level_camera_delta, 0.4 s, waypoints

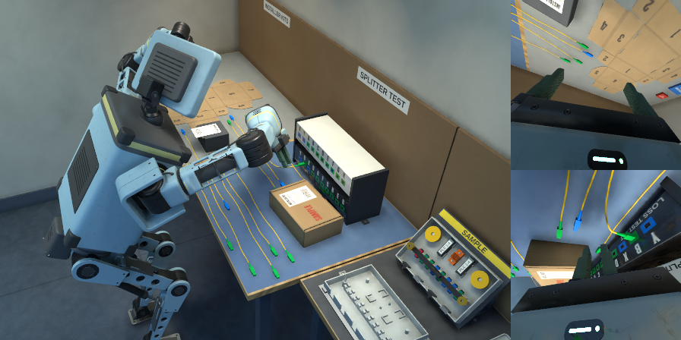R 123 1056 1433, 43 87 -25, 51 -1 86, 19. L -239 874 1848, 30 92 25, -65 0 76, 110. Base. Camera 1149, 0 61 80, 100 0 0

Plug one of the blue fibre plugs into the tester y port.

R482526481500550500500 L500500500
